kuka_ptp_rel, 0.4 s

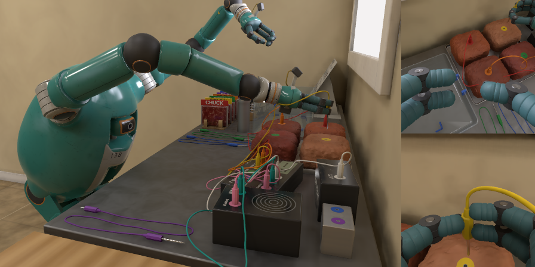R joints 143 39 -122 71 26 -28 -158, 825 -10 178, 93 27 -23, 29 -96 2, 4, tips 0 -12 130, 12 8 131, -12 10 131. L joints 145 92 -75 89 -72 75 -83, 598 289 350, 66 -35 -66, -47 -88 0, 22, tips 0 20 130, 12 -19 131, -12 -20 131. Torso joints 352. Base. Camera 803 -980 346, -34 91 -26, 94 34 -1

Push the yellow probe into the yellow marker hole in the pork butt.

R: PTP_REL {A1 -1.41, A2 -1.86, A3 -0.40, A4 -1.75, A5 0.73, A6 0.43, A7 -0.14}
R: GRIP(0.0)
L: PTP_REL {A1 0.70, A2 -0.19, A3 -0.16, A4 -0.38, A5 0.02, A6 0.38, A7 -0.03}
L: GRIP(21.9)
SET_torso({t1 -2.6})
